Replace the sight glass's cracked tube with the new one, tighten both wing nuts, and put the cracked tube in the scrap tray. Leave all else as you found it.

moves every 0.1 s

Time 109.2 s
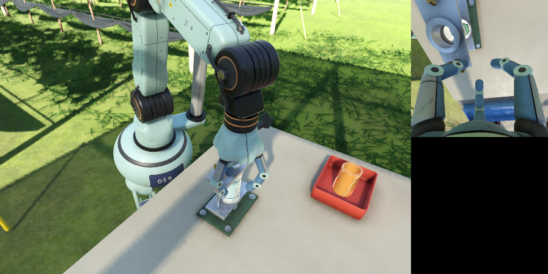C537 R513598338500600500523500403048t500468646i528516646m472516646e468514409

R492500493
R492499495
Rt500501500
R496500499
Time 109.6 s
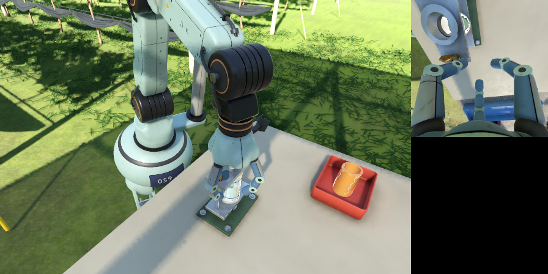C537 R511598336500600500523500403049t500467647i528516646m472516646e468514409

hold
hold
R492500498500507500500
R487500497500515500500t500502500
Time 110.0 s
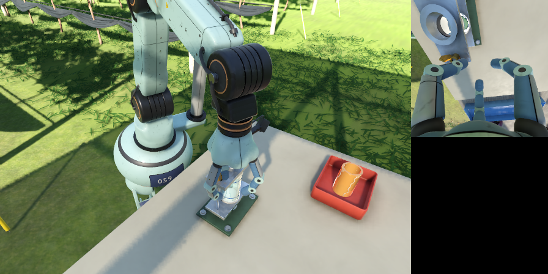C537 R510599336500600500518500402049t500467647i528516646m472516646e468514409

R485500498500517500500
R484500499500518501500
R484500500500518501500
R483500502500516501500
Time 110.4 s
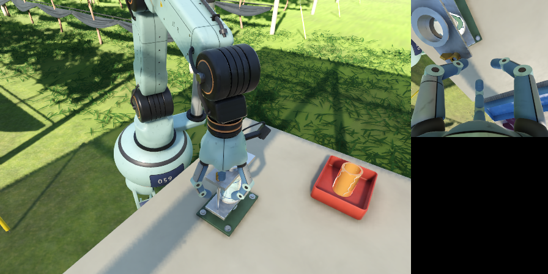C537 R506598335500600500488500401048t500468647i528516646m472516646e466514410

R486500502500509501500
hold
hold
hold
